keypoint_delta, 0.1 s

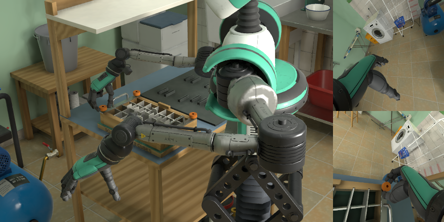R -277 935 1829, 1 100 2, -92 1 -39, 31, tips 15 24 125, 24 69 125, 7 70 125, -10 40 64, -21 39 56. L -200 764 1031, 0 100 0, 98 0 -22, 96, tips 15 12 123, 21 -106 124, 4 -106 125, -13 -107 122, -28 -104 102. Base. Camera 1833, -1 47 88, 100 3 0

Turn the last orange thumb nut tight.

R500500502472500498525499493t500506500i499496500m500495500r500500502l500499503 L500500500 B500500500
